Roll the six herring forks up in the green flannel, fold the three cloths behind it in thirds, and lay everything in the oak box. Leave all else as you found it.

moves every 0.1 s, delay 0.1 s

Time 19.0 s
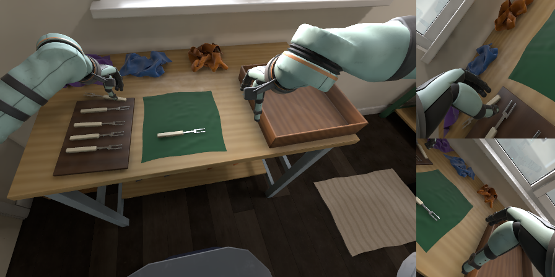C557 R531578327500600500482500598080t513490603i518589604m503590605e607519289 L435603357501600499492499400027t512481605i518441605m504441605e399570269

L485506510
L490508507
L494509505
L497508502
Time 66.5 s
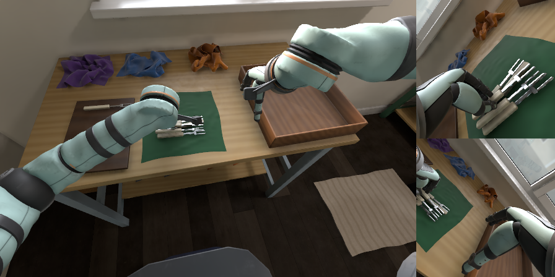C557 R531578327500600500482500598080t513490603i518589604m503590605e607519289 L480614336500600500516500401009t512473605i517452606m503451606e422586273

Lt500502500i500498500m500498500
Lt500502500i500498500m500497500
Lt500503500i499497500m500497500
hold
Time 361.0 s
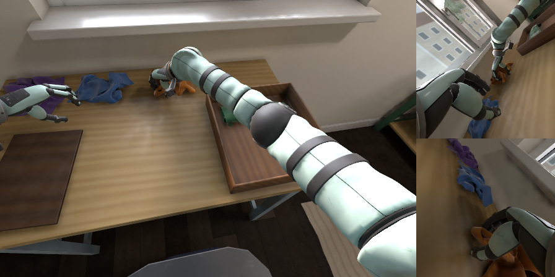C557 R465617374488599510419485556039t512513604i517566605m503564605e538571303 L421588324524591534448542425036t513485605i518436606m504437605e370555225

Rt500504500i500495500m500495500
Rt500504500i500495500m500495500
Rt500504500i500495500m500495500
Rt500504500i500495500m500495500
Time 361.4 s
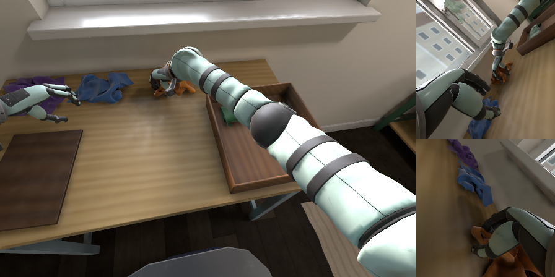C557 R465617374488599510419485556029t513517605i517560605m503558605e538571303 L421588324524591534448542425036t513485605i518436606m504437605e370555225

Rt500504500i500495500m500495500
Rt500505500i500495500m500495500
Rt500505500i500495500m500495500
Rt500505500i500495500m500494500
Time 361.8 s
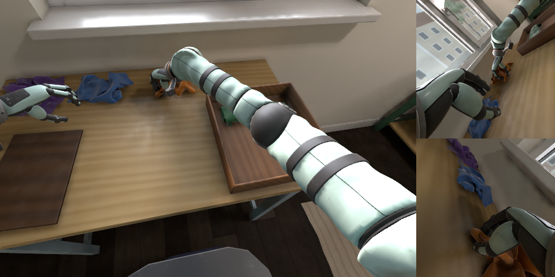C557 R465617374488599510419485556018t513522605i517554605m503552605e538571303 L421588324524591534448542425036t513485605i518436606m504437605e370555225

Rt500505500i500495500m500494500
Rt500505500i500495500m500494500
Rt500505500i500494500m500494500
Rt500505500i500494500m500494500
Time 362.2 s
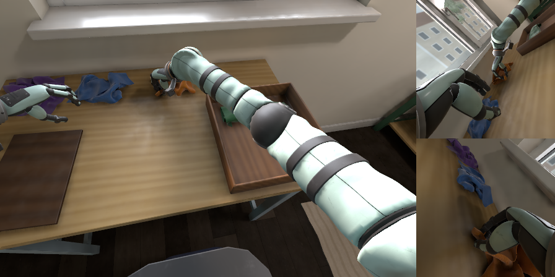C557 R465617374488599510419485556007t513527605i517549606m503545606e538571303 L421588324524591534448542425036t513485605i518436606m504437605e370555225

Rt500506500i500494500m500494500
Rt500506500i500493499m500495499
R502498498t500508499i500493498
Rt500508498i500495498m501495497
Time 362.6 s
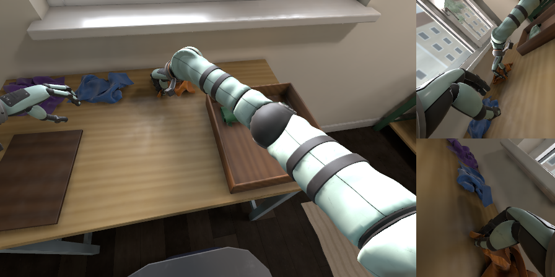C557 R465617374488599510419485556001t513529606i518544606m503542607e538571303 L421588324524591534448542425036t513485605i518436606m504437605e370555225

Rt501513496i499492497m501493497
Rt501518494i499489496m501492496
Rt501519493
hold
hold
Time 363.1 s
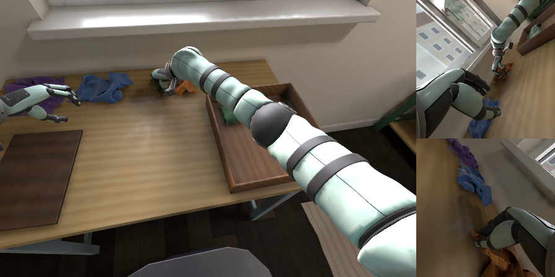C557 R465617374488599510419485556000t513529606i519541605m502541607e538571303 L421589324524591534448542425036t513485605i518436606m504437605e370555225

hold
R502496497
R502494497501500501500
R502490496501500502500
R502485495501500503500
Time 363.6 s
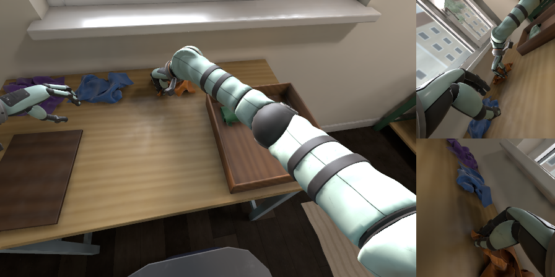C557 R466616374488599510419484556000t513529606i520541605m502541607e540571303 L421589324524591534448542425036t513485605i518436606m504437605e370555225

R503482494502500503500
R503480493503500503500
R503479492503500504500
R503477491502500505500
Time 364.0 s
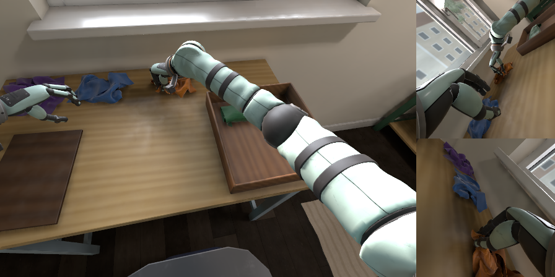C557 R466609372484598513420479556000t513529606i520541605m502541607e546573304 L421588324524591534448542425036t513485605i518436606m504437605e370555225

R503473488503500505500
R503470485503501505500
R503467483504502506500
R503464481504503506500
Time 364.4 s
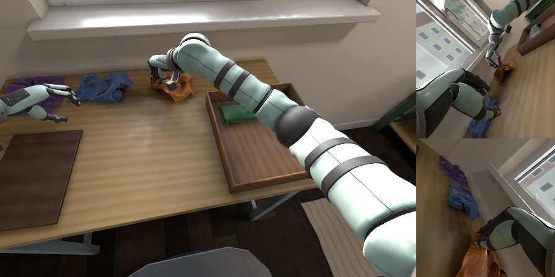C557 R466598367477596518422471555000t513529606i520541605m502541607e554574304 L421588324525591534448542425036t513485605i518436606m504437605e370555225

R503462479504503506500e515498501
R503461478505503507500
R503461478505503507500
R503462479505503507500
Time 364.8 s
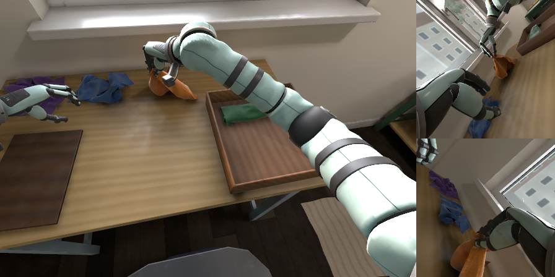C557 R467582359469591526428459556000t513529606i520541605m502541607e561575305 L421589325525591534448542425036t513485605i518436606m504437605e370556225

R504462479505503507500
R503462480505502507500
R503462480506502507500
R503461479507502507500
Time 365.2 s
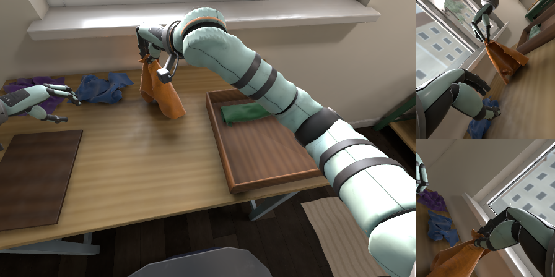C557 R468565351461585535435448556000t513529606i520541605m502541607e563574305 L421589325525591534448542425036t513485605i518436606m504437605e370556225

R503461478507502507500
R503460478506503507500
R503459478507503508500
R503460479507502508500
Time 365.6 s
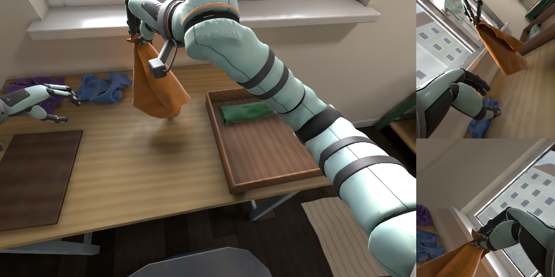C557 R469548342454577545444436552000t513529606i520541605m502541607e562573306 L421589325524591534448542425036t513485605i518436606m504437605e370556225

R503468483506501506500
R502477488504501504500
R501487493502501502500
R501495497
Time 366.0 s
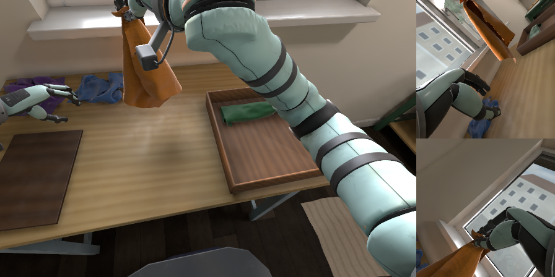C557 R469534335448568552451427548000t513529606i520541605m502541607e559570307 L421589325524591534448542425036t513485605i518436606m504437605e370556225

hold
hold
hold
hold
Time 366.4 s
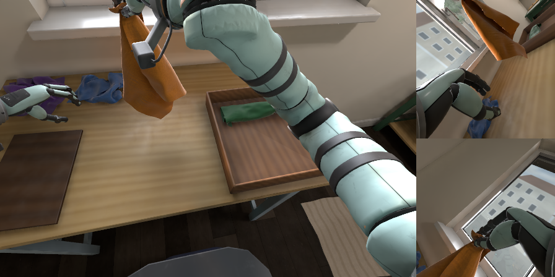C557 R469533335448567553452426547000t513529606i520541605m502541607e559570307 L421589325524591534448542425036t513485605i518436606m504437605e370556225

hold
hold
R501499499
hold
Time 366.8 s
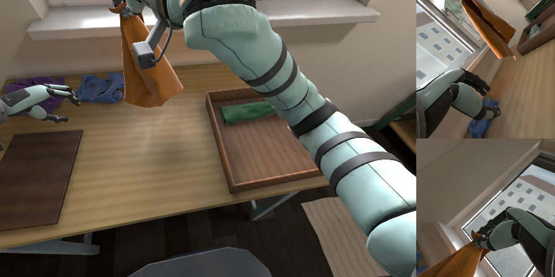C557 R469533335448568553452426547000t513529606i520541605m502541607e559570307 L421589325524591534448542425036t513485605i518436606m504437605e370556225

hold
hold
hold
hold
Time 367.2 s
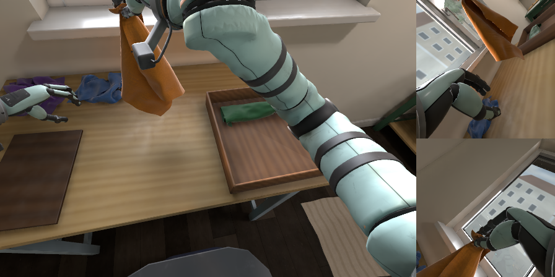C557 R469534335448568553452426547000t513529606i520541605m502541607e559570307 L421589325524591534448542425036t513485605i518436606m504437605e370556225

hold
hold
hold
hold
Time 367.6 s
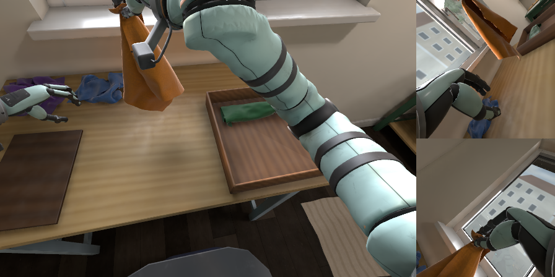C557 R469534335448568553452426547000t513529606i520541605m502541607e559570307 L421589325524591534448542425036t513485605i518436606m504437605e370556225

hold
hold
hold
hold
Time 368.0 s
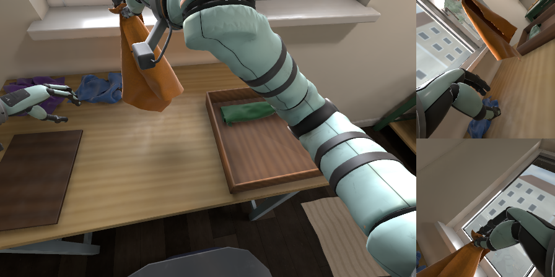C557 R469534335448568553452426547000t513529606i520541605m502541607e559570307 L421589325524591534448542425036t513485605i518436606m504437605e370556225

hold
hold
hold
hold
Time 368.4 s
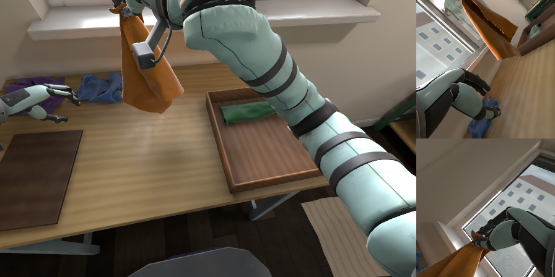C557 R469534335448568553452426547000t513529606i520541605m502541607e559570307 L421589325524591534448542425036t513485605i518436606m504437605e370556225

hold
hold
hold
hold
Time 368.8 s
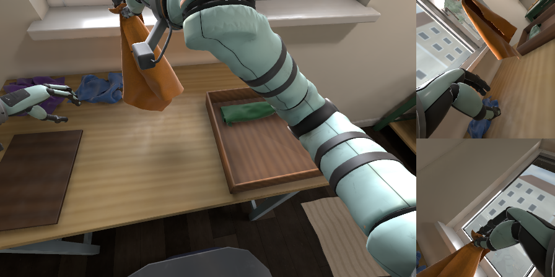C557 R469534335448568553452426547000t513529606i520541605m502541607e559570307 L421589325524591534448542425036t513485605i518436606m504437605e370556225

hold
hold
hold
hold
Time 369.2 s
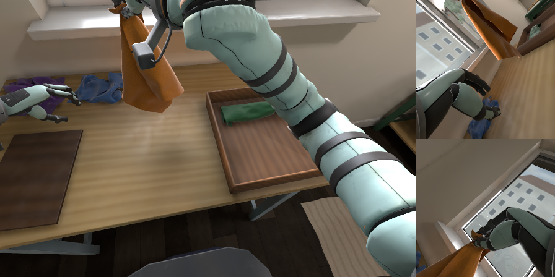C557 R469534335448568553452426547000t513529606i520541605m502541607e559570307 L421589325524591534448542425036t513485605i518436606m504437605e370556225

hold
hold
hold
hold
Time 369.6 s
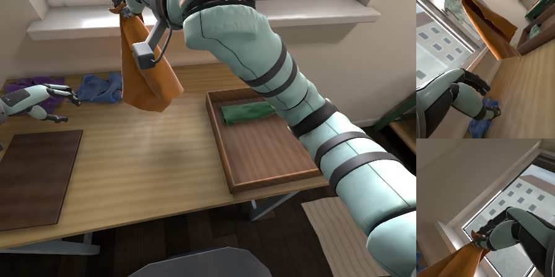C557 R469534335448568553452426547000t513529606i520541605m502541607e559570307 L421589325524591534448542425036t513485605i518436606m504437605e370556225

hold
hold
L502499498498499498500
L502501497496497496500
L503502497493495495500
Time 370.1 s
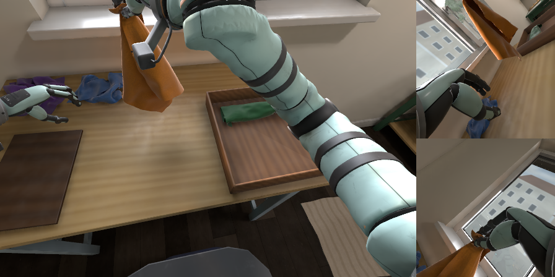C557 R469534335448568553452426547000t513529606i520541605m502541607e559570307 L421589324526591533450542424036t513485605i518436606m504437605e370556225

L504503497491494493500
L504504496491494491500
L505503496491494490500m500499500
L505503497491494490500
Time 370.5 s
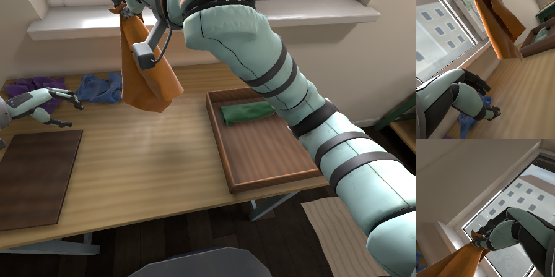C557 R469534335448568553452426547000t513529606i520541605m502541607e559570307 L422591323534591524462536415036t513485605i518436606m504437605e370554226

L506503497492494490500t500501500i500499500
L507504497493493490500
L507504498493493490500
L507503498493493489500
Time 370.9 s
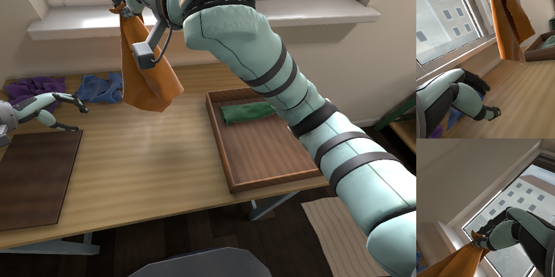C557 R469534335448568553452426547000t513529606i520541605m502541607e559570307 L425593322546587517476530408037t513485605i518436606m504436605e370555226

L507503498494493489500m500499500
L507503499495493489500
L508502499495493489500t500501500i500499500
L508502499495493488500
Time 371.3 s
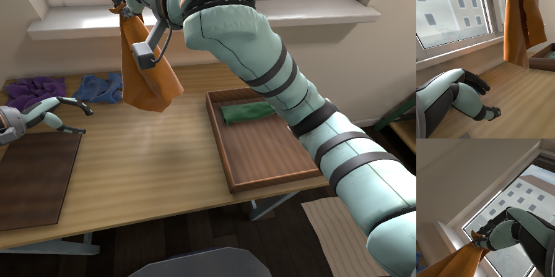C557 R469534335448568553452426547000t513529606i520541605m502541607e559570307 L428595322559579515491524403038t513486605i518436606m504435605e370556226

L508502499496493488500m500499500
L509502499497493488500
L509502500497492488500t500501500i500499500
L509502501497491488500
